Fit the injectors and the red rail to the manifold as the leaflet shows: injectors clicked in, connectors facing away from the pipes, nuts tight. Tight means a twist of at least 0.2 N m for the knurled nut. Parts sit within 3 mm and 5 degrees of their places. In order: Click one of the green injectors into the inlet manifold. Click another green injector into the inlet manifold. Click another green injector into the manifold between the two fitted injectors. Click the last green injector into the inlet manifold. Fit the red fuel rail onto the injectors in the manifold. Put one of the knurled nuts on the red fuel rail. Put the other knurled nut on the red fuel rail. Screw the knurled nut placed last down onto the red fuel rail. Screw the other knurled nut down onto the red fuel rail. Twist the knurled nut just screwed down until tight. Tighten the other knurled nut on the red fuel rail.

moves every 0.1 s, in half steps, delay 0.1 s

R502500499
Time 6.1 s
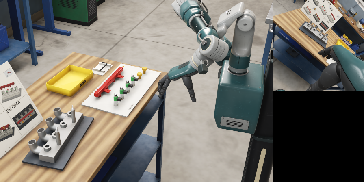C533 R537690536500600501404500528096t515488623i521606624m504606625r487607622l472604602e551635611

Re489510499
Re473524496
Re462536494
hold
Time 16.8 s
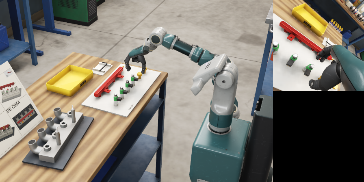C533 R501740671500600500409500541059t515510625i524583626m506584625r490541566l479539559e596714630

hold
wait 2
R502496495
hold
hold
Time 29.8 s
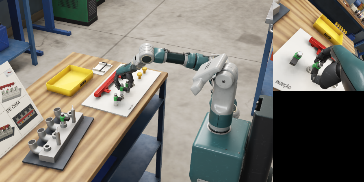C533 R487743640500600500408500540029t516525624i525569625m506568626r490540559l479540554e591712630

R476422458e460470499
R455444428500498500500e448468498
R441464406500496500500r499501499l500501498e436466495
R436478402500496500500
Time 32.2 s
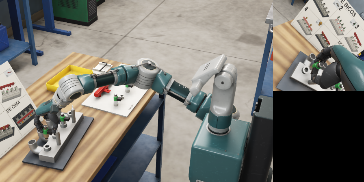C533 R419731537500600501403500526029t515525624i525569625m506568626r490542556l478541551e511692580

R501524497
hold
hold
R501506502501500497500
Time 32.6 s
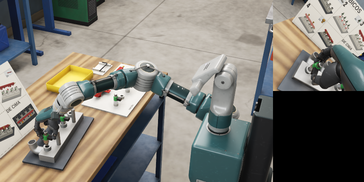C533 R419736537500600501403500526029t515525624i525569625m506568626r490542556l478541551e510695581

R499514503499502494500
R499522503499502494500
R500522500
R502522499
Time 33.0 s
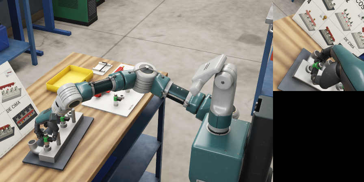C533 R418739538503600500404503526029t515525624i525569625m506568626r490542556l478541551e509697580

R501522497e498506501
R501524497
R502528499
R500528500
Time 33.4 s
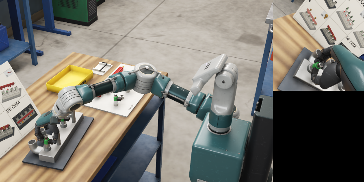C533 R419742538502600500404502526029t515524624i525568625m506568625r490542556l478541551e509698580

R500526500
Rt504540483i497481494m499480492r500501499
hold
R502524499
R502514499
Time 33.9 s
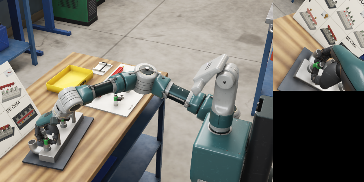C533 R418742538502600500404502526028t515524624i525568625m505567625r490543556l478541551e509698580

R502506499
R502498499
R502492499
R502492499
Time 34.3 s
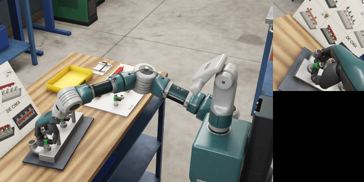C533 R418742538503600500404503526028t516524624i526568625m505567625r490543556l478541551e509698580

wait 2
R502496499t501521494i497490498m501490496
R502498499t500499500i500499500m500500501
Ri500501500m500501500
Rt500499500i500501500m500502500
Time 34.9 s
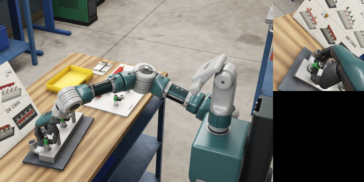C533 R418742538503600500404503527029t516523624i526569625m505566626r490543556l478541551e509698581

Rt500499499i500502499m500502499
R501496497t500498500i500502500m500503500
R503480496t499492500i499509500m500509500r500500503l500500502
R503460496t499489500i498514500m501513500r500499503l500499503
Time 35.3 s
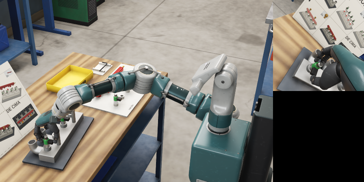C533 R418740538503600500404503526038t516519624i526574625m505571626r490543556l478541551e509697580

R503440496t499490500i498512500m501512500r500498507l501498506
R504434500i499505500r500499504l500499504
R519440522t500498500e516468510
R538450548500502500500r500500502l500500502
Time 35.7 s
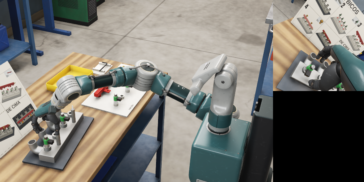C533 R419729538503600500404503526059t515510624i524585625m506583626r490541562l478540556e510693579

R557470575500504500500
R567490586500504500500r500500502
R569502591500506500500r500500502l500500502e564504589
R568502589e570504582
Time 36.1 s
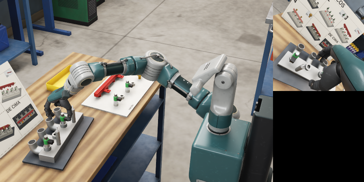C533 R430725554502600501404502529059t515509624i524584625m506583626r490541564l478540558e519690592

R568502589500504500500l501500501e571508577
R568502589500504500500r500499501e573514572
R568502589500506500500e577514565
R568502589500506500500e581514559
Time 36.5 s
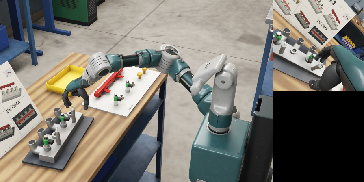C533 R444725574502600500405501532059t515509624i524584625m506583626r490540566l479540559e534691609

R568502589500504500500
R568502589500504500500
R568502589500504500500
R568500589500506500500
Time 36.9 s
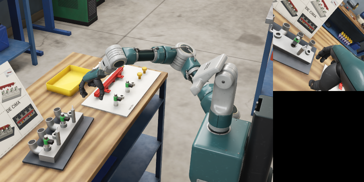C533 R458726593501600500406501535059t515509624i524584625m506583626r490540566l479540559e551695620

R568500589e585522531
R568502589502504499500e584520525
R568508589503506501500
R566520584501506502500
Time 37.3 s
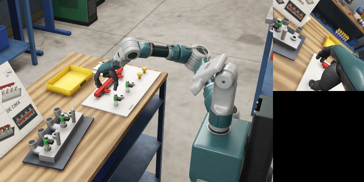C533 R472726612500600500408500538059t515509624i524584625m506583626r490540566l479540559e569700627

R551542567
R534560544500502500500
R516560521
R507544506
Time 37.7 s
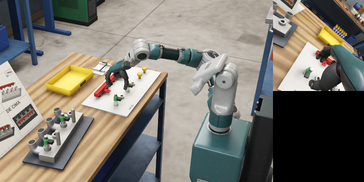C533 R481736625499600500409500541059t515509624i524584625m506583626r490540566l479540559e582707630

R502522499
R501508497
hold
hold
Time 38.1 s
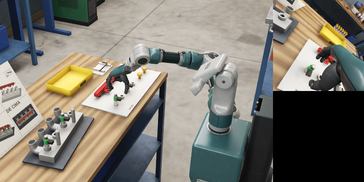C533 R481740625500600500409500541059t515509624i524584625m506583626r490540566l479540559e584709630

R498512496502500499500t500504500i500497500m501497500
R496526497502498499500t500506500i500495500m501495500
R497538499i500495500m500495500
R502540499t500505500i500495500m500494500
R501534497t500504500i500495500m500494500
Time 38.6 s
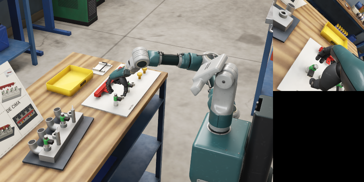C533 R481746625500600500408500540049t515515624i524579625m506578626r490540566l479540559e584711631

R501526497t500504500i500495500m500494500e504502500
R501514497t500504500i500495500m500494500
Rt500504500i500495500m500494500
Rt500504500i500495500m500494499
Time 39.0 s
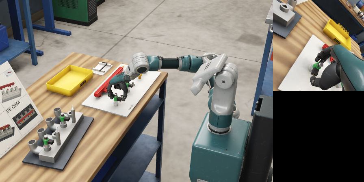C533 R481751625500600500408500540037t515519624i524573625m506571626r490540566l479540559e585711631

Rt500504500i500495500m500499499
Rt500499500i500495500
Ri500498500
Rt501516497i499494499m500492498r500500499l500500499
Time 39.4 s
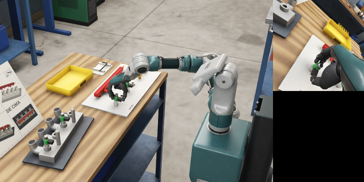C533 R481751625500600500408500540034t515519624i524568625m506569625r490540566l479540559e585711631

Rt503530492i498489497m499486496r500500497l500500497
Rt502527493m499488496
Rt502529491i498486496m499485495r500500497
R501496497t502529490i498485495m500485493r500500497l501501498
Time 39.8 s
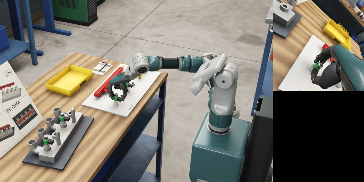C533 R481751625500600500408500540030t516523624i524568625m506568625r490540563l479540557e585711631

R501478497t503531489i498483494m500482493l501501498
R500456496t503532489r500500497l500501498
R496434491i497483495r500500497l500500498
R487424482t503534488l500500498
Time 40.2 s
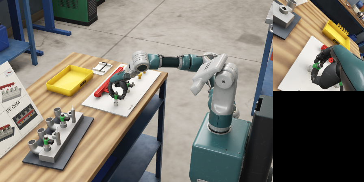C533 R481747625500600500408500540029t515523624i525567625m506568625r490540560l479541555e585711630

R466436456500498500500t504536486i497482494m500481492r500501498l500500498
R445452431500496500500t504537486i497481494l500501498e431468490
R432464417500494500500t504537485m499480491r499501499e420464485
R431466415502494499500t504538485i496480493m499479490r499501499e420464480
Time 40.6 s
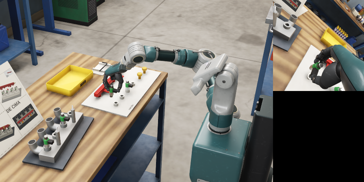C533 R475735618500600500408500539029t515524624i525567625m507568626r491541558l479541552e575705629

R433468414e417468475
R433468414501496502500t504539484i496479493m500478490r500501499e418470470
R433468414501494502500r500501499e419472465
R434468416501494502500t505540483i496479492e421472460
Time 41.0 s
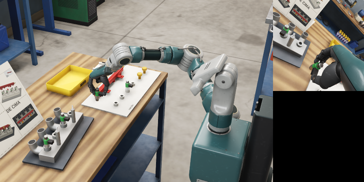C533 R460728600500600501407500536029t515524624i525568625m506568626r490542557l478542551e558698624

R433470414500494500500r500501499e421474453
R433468414500494500500e420474447
R433468414501494502500e422478442
R433468414501496502500e428478436
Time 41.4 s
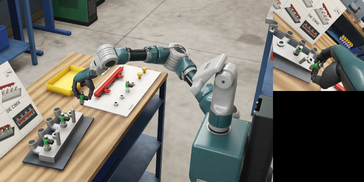C533 R444721581501600501405500531029t515524624i524568625m506568626r490543556l478542551e537690611

R433476414501496502500e428482430
R431486415501494502500e431488428
R437516421501494502500
R446546432501496502500
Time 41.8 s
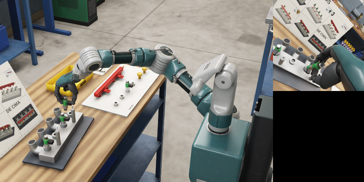C533 R430717564500600502404500527029t515524624i524568625m506568626r490543556l478542551e523688596

R465570454
R482576475
R495564489
R500544496
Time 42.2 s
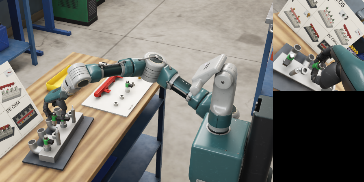C533 R423731556500600502404499526029t515524624i524568625m506568626r490543556l478542551e518695594

R501522497e498506501
hold
Rm499477489
hold
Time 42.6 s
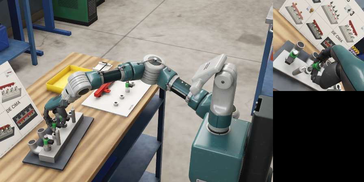C533 R423736556499600502404499526029t515524624i524568625m506568626r490543556l478542551e518695594

R501500497
R499506498501500493500
R497514499503500488500
R497520499502500490500
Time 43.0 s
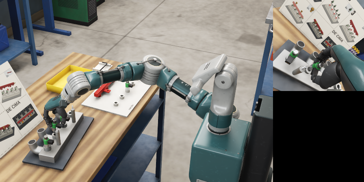C533 R423737556502600502404502526029t515524624i524568625m506568626r490543556l478542551e517695593

R499524498
R502524499
R501524497500500500500
R501522497
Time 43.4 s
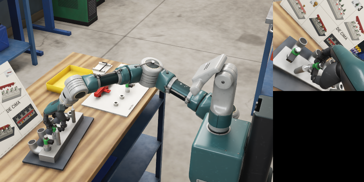C533 R423741556505600503404504526029t515524624i524567625m506568625r490543556l478542551e516698592

R501528497
hold
hold
Ri497480493m499480491
hold
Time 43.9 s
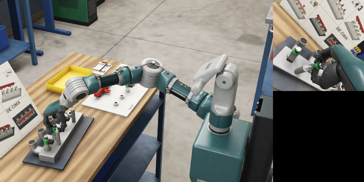C533 R423742556504600503404503526028t515523624i525566625m506567625r490543556l478542551e516699592

hold
R502514499
R502504499
R502496499
R504490498
hold
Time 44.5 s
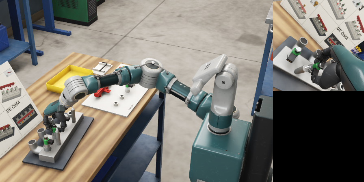C533 R423742556505600502404505526028t515523624i525566625m506567625r490543556l478542551e515699592

hold
R503494496t503532489i497485496m500484494
R503496496t501511498i499495499m500494498
Rt500499500i500500499m500501500
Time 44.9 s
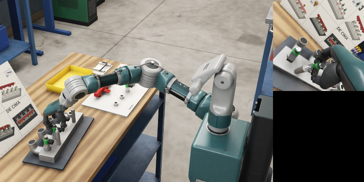C533 R423742556506600503404505526029t515523624i525567625m506567625r490543556l478542551e516698592

Rt500498500i500501500
Rt500498500i500501500m500501500
R501496497t500498500i500501500m500501500
R501480497t500495500i500505500m500505500r500499501l500499501
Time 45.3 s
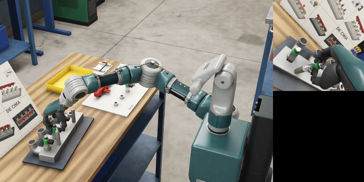C533 R423741556505600503404504526034t515521624i525570625m506570626r490543556l478542551e516698592

R501460497t500492500i499512500m500512499r500497503l500499504e499478489
R503442496t500489500i499514500m500513499r500498506l500499503
R505434502t500493500i499509500l501499506
R519440522r500500503
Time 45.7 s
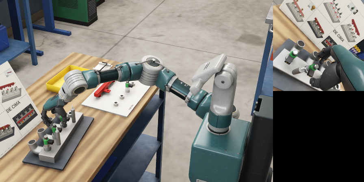C533 R423734556505600503404505526052t515513624i525580625m506580625r490540559l478540554e516694591

R535452547500502500500r500500502
R554476572498504501500r500500502l500500502
R564494585498504501500r500500502e563504574
R567506592501504502500r500500502e573508576
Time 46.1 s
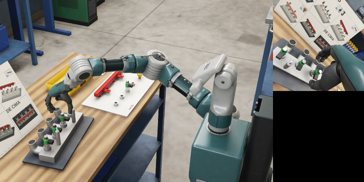C533 R431725567505600502404504528059t515509624i524584625m506584625r490540564l479540559e526691602

R567506590501504502500r500500502e574510569
R568506589500504500500e576516564
R568506589500504500500l500499500e576518557
R567506590500504500500e577520552
